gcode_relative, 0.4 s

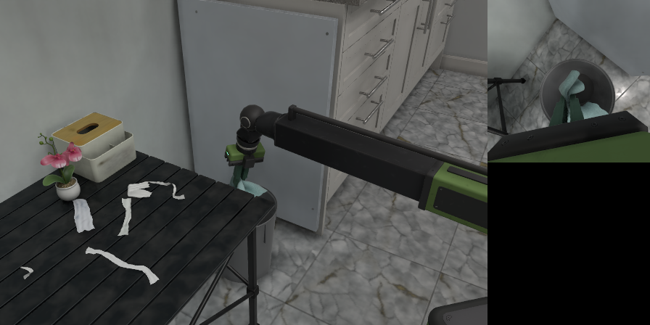R 794 600 357, 18 15 -97, 16 -98 -12, 8. Camera -333 810 1208, 81 -16 -56, -21 -98 -2

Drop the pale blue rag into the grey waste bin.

G91 G1 X0.1 Y0.1 Z-12.6 A0.1 B-0.4 C0.0 S5.0
